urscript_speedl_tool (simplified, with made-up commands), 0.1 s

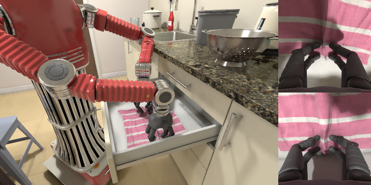R 71 485 421, 0 100 -1, 97 0 23, 24, tips 18 -19 146, 18 20 146, -18 19 146, -18 -21 146. L 11 485 644, 0 100 0, -93 0 -36, 21, tips 18 19 147, 18 -19 146, -18 -20 146, -18 20 146. Camera 1122, -2 51 86, 100 4 0

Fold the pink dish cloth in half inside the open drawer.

right: speedl(in_tool([0.000, 0.000, 0.000, 0.00, 0.00, 0.00]), a=5)
right: rq_move(221)
right: set_thumb([0.000, 0.012, -0.001])
right: set_index([0.000, -0.012, 0.000])
right: set_middle([0.000, -0.018, -0.001])
right: set_ring([0.000, 0.013, 0.000])
left: speedl(in_tool([0.000, 0.000, 0.000, 0.00, 0.00, 0.00]), a=5)
left: rq_move(228)
left: set_thumb([0.000, -0.016, -0.001])
left: set_index([0.000, 0.010, -0.001])
left: set_middle([0.000, 0.000, 0.000])
left: set_ring([0.000, -0.019, -0.001])
